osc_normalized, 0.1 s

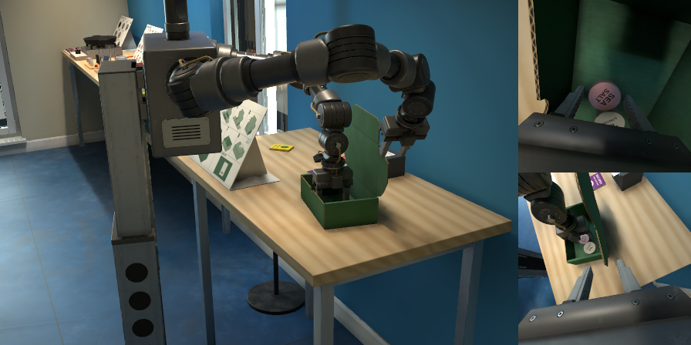R 580 -204 243, -3 57 -82, 100 1 -3, 44. L 473 -20 18, 0 0 -100, 100 2 0, 70. Base. Camera -18 -1619 739, 16 93 -34, 98 -18 -3

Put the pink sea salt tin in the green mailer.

[0.000, 0.000, 0.000, 0.000, 0.000, 0.000, 0.20, 0.001, -0.002, 0.017, 0.000, 0.000, 0.000, -0.27, 0.000, 0.000, 0.000]
